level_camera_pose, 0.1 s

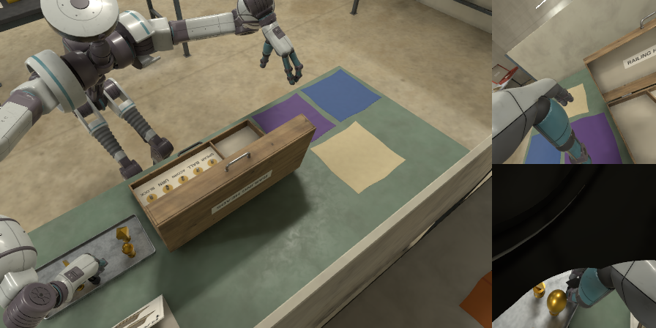R -526 988 342, -24 95 19, 62 0 78, 17, tips 21 39 153, 30 77 154, 6 77 155. L 90 748 998, 0 100 0, -74 0 67, 119, tips 22 14 152, 30 -130 154, 6 -130 154. Base. Camera 1056, -3 79 61, 100 4 0
R368747336476595519562500578017t500500500i500500500m500500500 L522687499500600500426500567119t500500500i500500500m500500500 B500500500

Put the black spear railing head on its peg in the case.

R368747336476595519562500578009t500505500i500496500m500495500
